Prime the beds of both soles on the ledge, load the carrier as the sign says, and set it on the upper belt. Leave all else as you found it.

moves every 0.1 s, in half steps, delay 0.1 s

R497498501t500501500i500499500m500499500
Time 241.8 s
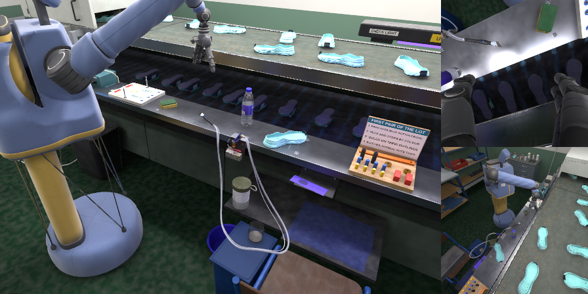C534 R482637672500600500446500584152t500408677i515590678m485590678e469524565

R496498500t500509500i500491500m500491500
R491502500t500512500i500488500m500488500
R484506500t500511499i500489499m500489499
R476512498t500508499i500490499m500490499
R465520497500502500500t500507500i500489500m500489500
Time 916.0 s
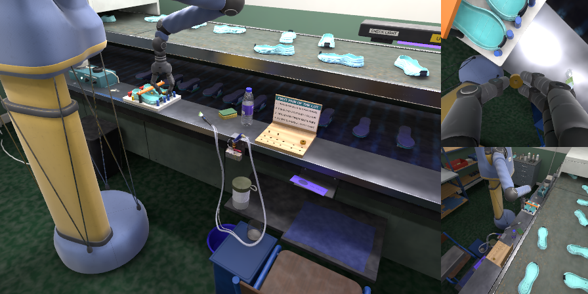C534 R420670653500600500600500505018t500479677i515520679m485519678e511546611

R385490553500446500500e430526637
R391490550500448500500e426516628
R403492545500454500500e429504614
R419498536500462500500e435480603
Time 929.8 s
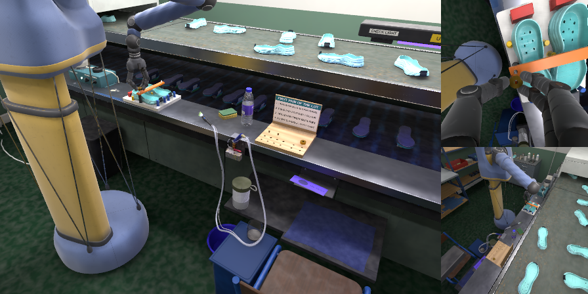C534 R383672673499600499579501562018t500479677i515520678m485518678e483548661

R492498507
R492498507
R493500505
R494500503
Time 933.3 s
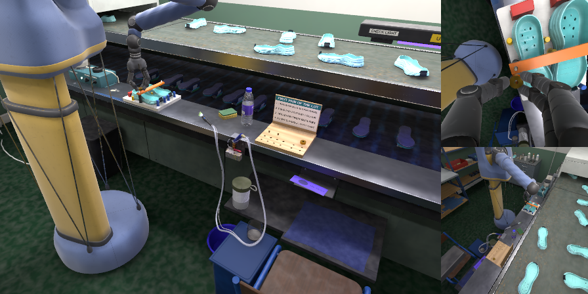C534 R384672671499600499579501562018t500479677i515520678m485519678e484548659

R491498504
R490498506
R490498506
R492498507
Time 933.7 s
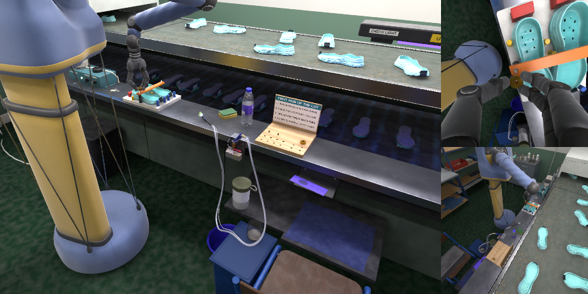C534 R383672672499600499579501562018t500479677i515520678m485519678e483549660

R492498507
R492498507
R491500504
R491500504
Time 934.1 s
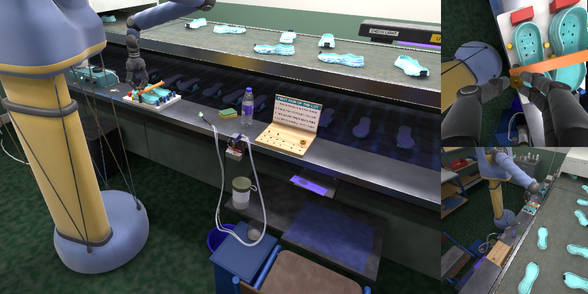C534 R382672674499600499579501562018t500479677i515520678m485519678e482549662

R494500503
R496500503
hold
R496500498
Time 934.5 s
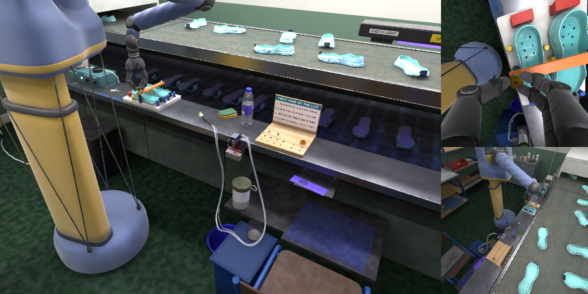C534 R381673675499600499579501562018t500479677i515520678m485519678e481549663

R496502498
R496502498
R498502499
R498502499
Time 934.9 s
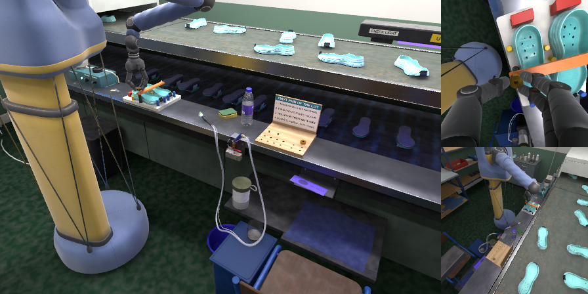C534 R381674675499600499579501562018t500479677i515520678m485519678e481550663

R496502498
R496502498
R496504498
R498504499
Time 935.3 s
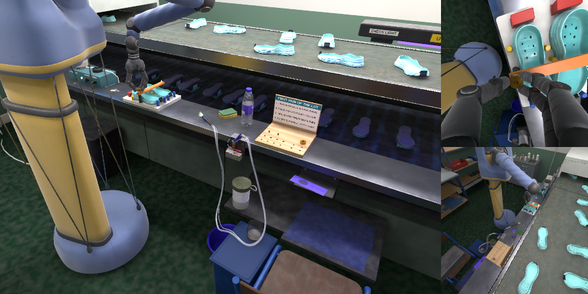C534 R381675675499600499579501562018t500479677i515520678m485519678e480551663

R499502497
R499502497
R496502498
Rt500506498i500493498m500497499
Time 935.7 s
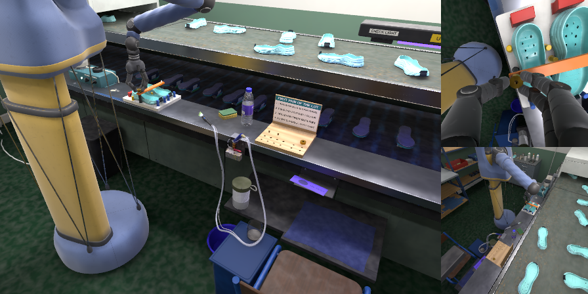C534 R381676675499600499579501562018t500479677i515520678m485518678e480551662

R498496499t500507498
hold
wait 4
R497496501499512497500
R496498503499528497500
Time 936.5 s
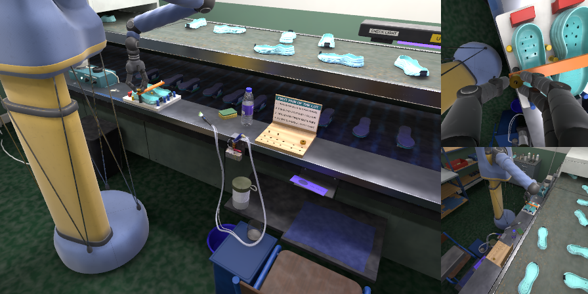C534 R381676675500600499579501561018t500479677i515520678m485518678e480552662

R496498503501558498500
R497496501500584500500
R497496501500598500500
R499498502500600500500e507514483
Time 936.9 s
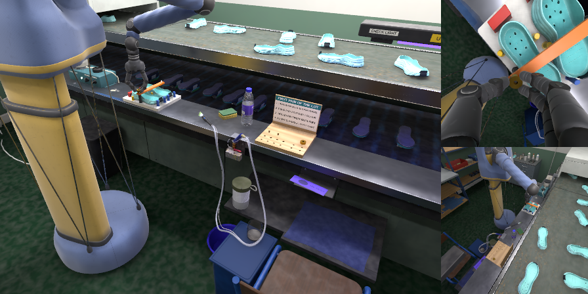C534 R381676675500600499598500518017t500479677i515519678m485519678e480554661

R499498502500600500500
R499496502500602500500
R499498502498602499500t500508497m500496498
R499498502498600499500e504512488
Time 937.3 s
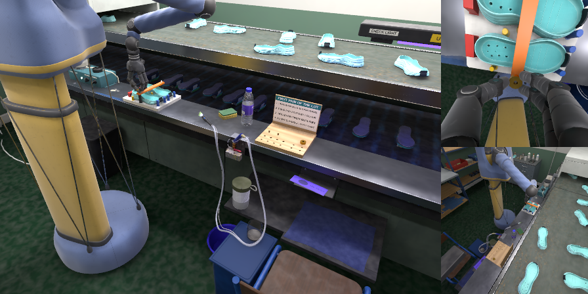C534 R381676676499600499585500447017t500479677i515518678m485519678e481557658

R500496500501600498500
R500496500501600498500
R500496500500600500500
R500498500498600499500e508510486
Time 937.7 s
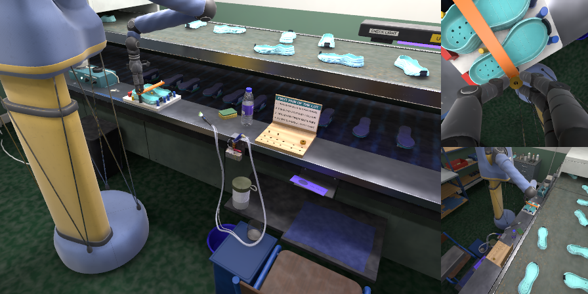C534 R381676676499600500528500404017t500480677i515518678m485520678e482561656

R499496497498602499500
R499496497500600500500
R499498497500600500500
R499496497498598499500e505510487
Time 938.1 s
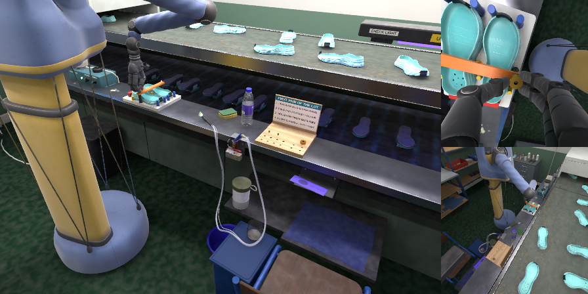C534 R382676676499600500456500410017t500480676i515518678m485519678e483564653

R499496497498596499500
R497498496500596500500
R497496496500596500500e504508488
R497496496500596500500
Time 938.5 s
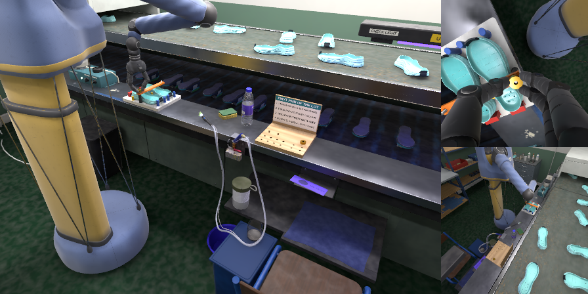C534 R382676675499600500408499461017t500480676i515518678m485519678e483567651

R496498498498596499500e502502496
R496496498498594499500e501480512
R496496498498590499500e501480512
R496496498500590500500
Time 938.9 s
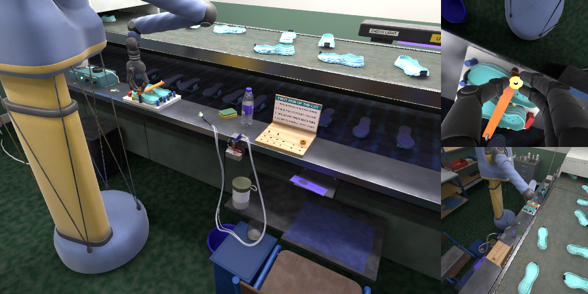C534 R382676675500600500404500528017t500480676i515519678m485519678e483566652

R496498498500592500500e504490502
R496498498500592500500e501474514
R496496498500594500500
R496496498500596500500
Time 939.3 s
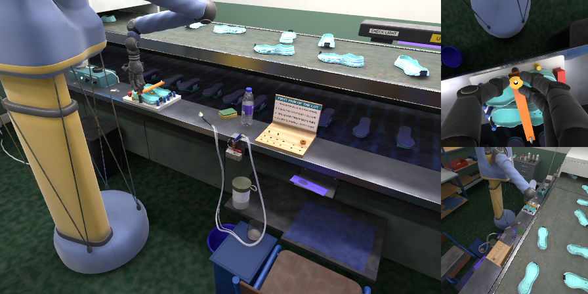C534 R382676675500600501442500582016t500480677i515518678m485519677e482563654

R496498498500576500500e503508490
R498498499500538500500
R497496501
Rt500506498i500495498m500496499
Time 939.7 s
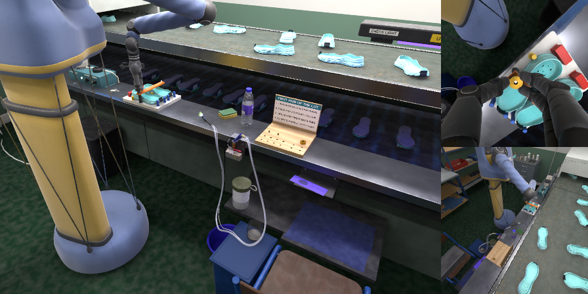C534 R382676675500600500482500598016t500480677i515518678m485519677e482564654

Rt500507497m500495499
R498498499500494500500t500504499i500497499m500498500e504488502
R500496500498482499500t500501500i500500501m500501500e503468515
R500496500498458499500t500499500i500502500m500502500e501464519
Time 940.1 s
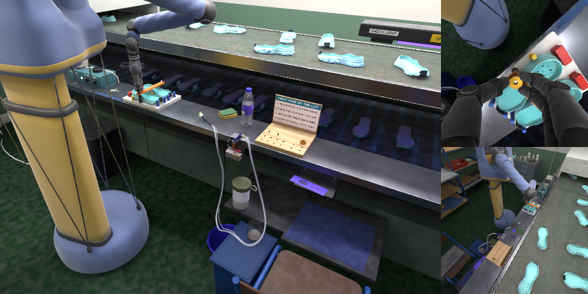C534 R382676675500600500479500598017t500479677i515519678m485519678e482563654

R499496502500428500500t500497500i500503500m500503500e504468514
R500496500500406500500t500497499i500503499m500504499
R500494500500400500500m500503500
R499494497500400500500m500501500e504480505
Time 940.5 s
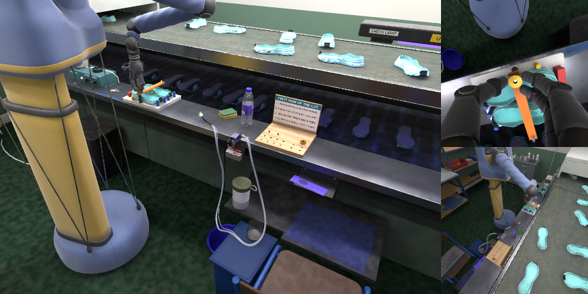C534 R382676675500600500431500573024t500475677i515522678m485522677e482557658

R498496499500402500500
R497496501500402500500i500501500
R497498501500404500500m500501500e503484504
R500498500502404501500
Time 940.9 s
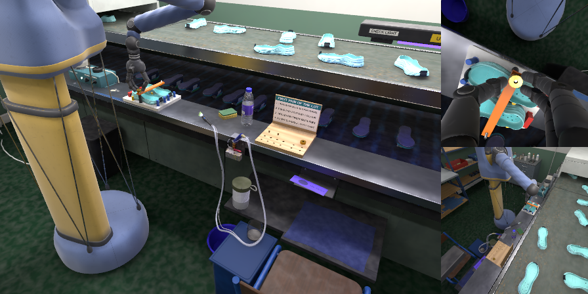C534 R382675675500600500400500510025t500475676i515523678m485523677e481554660

R497498501502402501500e502480505
R497498501500402500500
R497498501501400498500i500501500
R496498500500400500500e498482508
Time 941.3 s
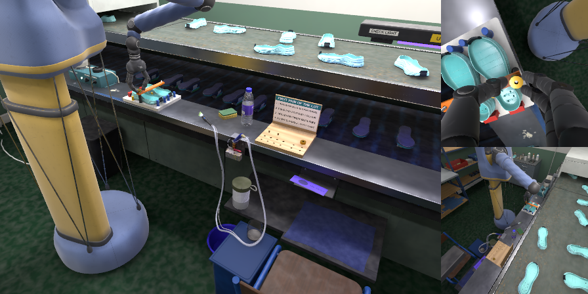C534 R382676676500600500418500442026t500475676i515523678m485524678e481550663

R496498500500400500500
R496496500502402501500e506498494
R496498500502406501500
R496498498500406500500
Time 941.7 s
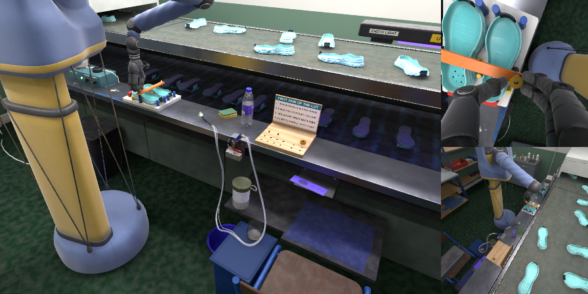C534 R382676676500600500477500403026t500475676i515524678m485524677e480547665

R496498498500402500500
R495498497500400500500e496478512
R496498498503400499500
R496496500502400501500
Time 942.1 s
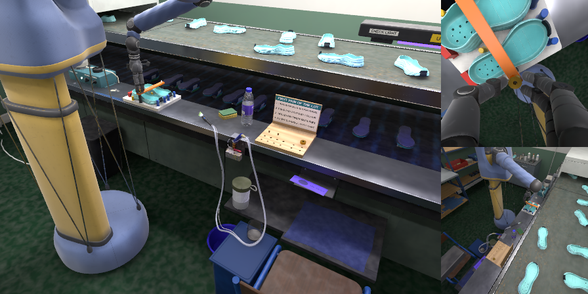C534 R381676676500600500547500412027t500475676i515524678m485524677e479545667

R496498495500400500500e497480510
R497496496500398500500
R497498496500398500500
R497498496500400500500e495482509
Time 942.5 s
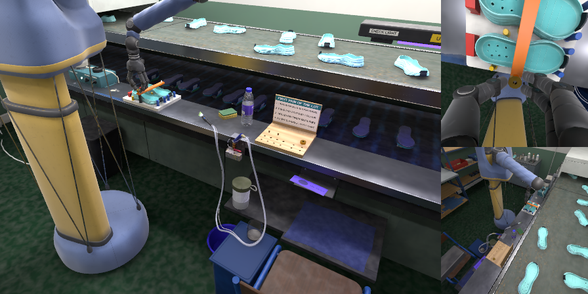C534 R381676676500600500594500466027t500475676i515524678m485524677e477541670

R497498496500400500500
R497500496502400501500e494476511
R497502496502400501500
R499500497500400500500
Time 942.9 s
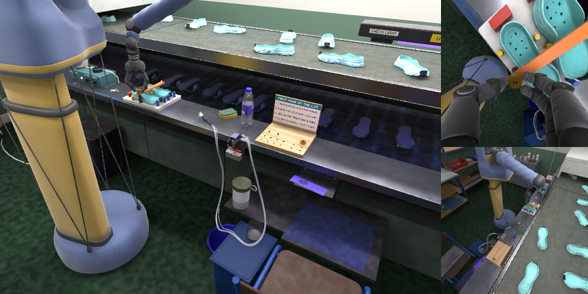C534 R381676675500600500592500538027t500475676i515524678m485524677e475536673

R499500497500422500500
R499498497500460500500
hold
hold
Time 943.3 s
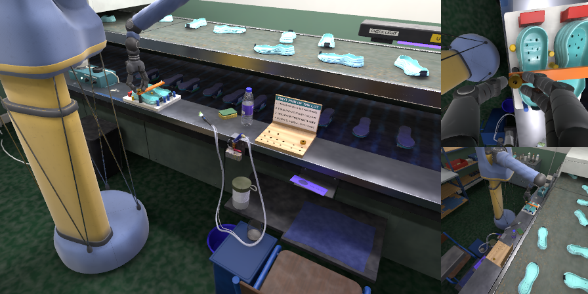C534 R381676675500600500567500575027t500475676i515524678m485524677e473534675

hold
R496498500500512500500t500504500i500496500m500496500
R496500500500528500500
R496500500501558498500t500504500i500496500e507512492
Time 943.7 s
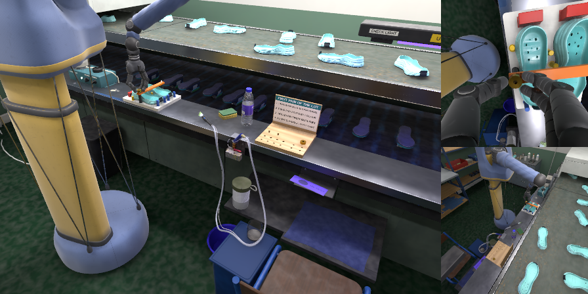C534 R381676675500600500571500571023t500477676i515523678m485522678e473534675

R496498500501584498500t500499500i500496500m500496500
R496498503500598500500i500501500
R497498501498600499500t500503499i500499500m500499500e517520482
R497498501498600499500t500506498i500497499m500498499
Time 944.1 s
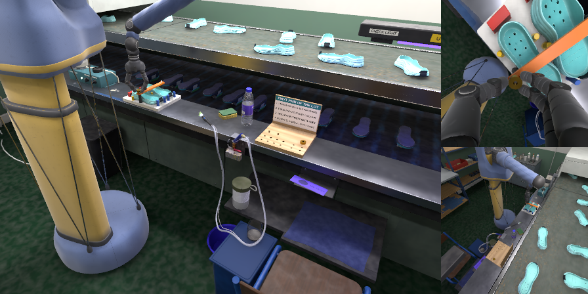C534 R381676676500600500599500517021t500476676i515520678m485519678e475538673

R497498501500600500500t500509497i500495498m500496498
R499498502501602498500i500495498e515520481
R499498502501602498500t500507498i500494498m500495498
R499498502500600500500i500495499m500496499
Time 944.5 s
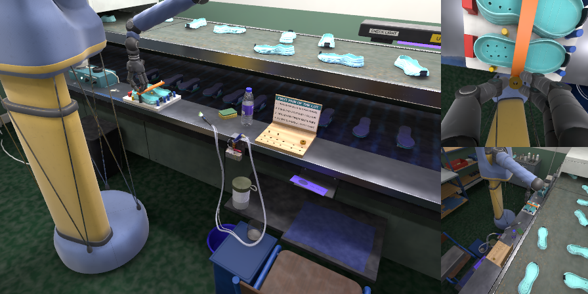C534 R381677676500600500584500446018t500479676i515520677m485519677e477542670

R500498500500600500500e515516481
R500498500500602500500
R500498500498600499500
R500498500498600499500
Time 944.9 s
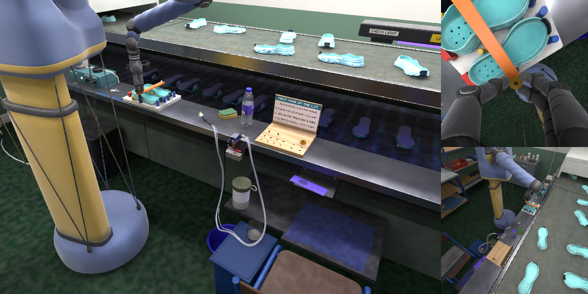C534 R381677676499600500526500404018t500479676i515519678m485519678e479546666

R500498500500600500500e510516481
R499498497501600498500
R499498497501600498500
R499498497498602499500e512516482
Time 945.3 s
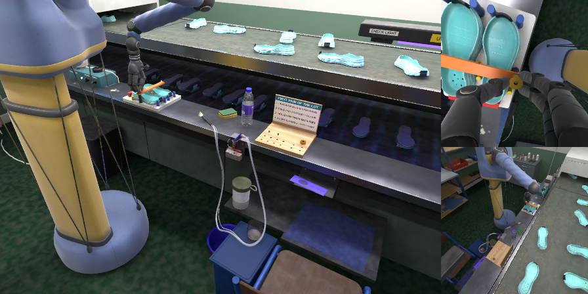C534 R382677676500600500455500411017t500479676i515520678m485519678e480550663

R499498497500602500500
R499498497500600500500
R499498497500600500500e510514482
R496498498500598500500
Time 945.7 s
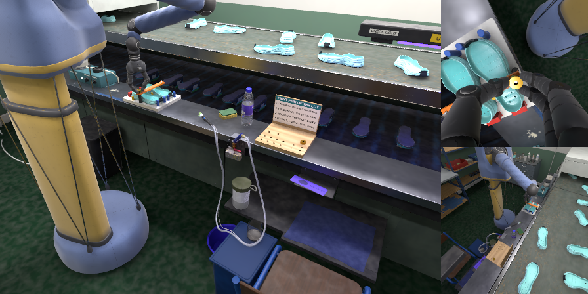C534 R382677676500600500407500464017t500480676i515520678m485519678e482554660

R496498498498596499500
R496498498498596499500
R496498498500596500500e505512487
R496498498500596500500
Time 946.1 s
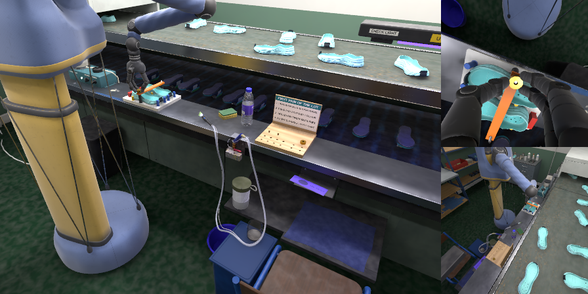C534 R382677675500600500406500534017t500479676i515519678m485519678e482558658

R496498498500596500500
R496498500500596500500
R496498500500596500500e501512489
R496498500498590499500
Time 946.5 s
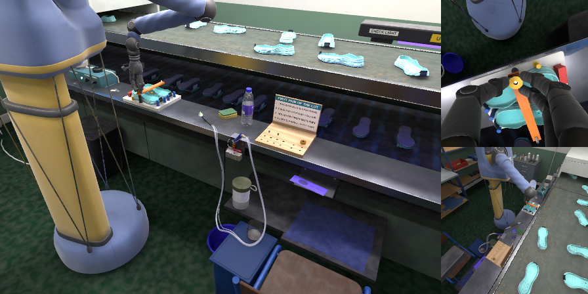C534 R382677675500600500450500587017t500479676i515519678m485519678e482561655

R496498500498558499500
hold
hold
hold
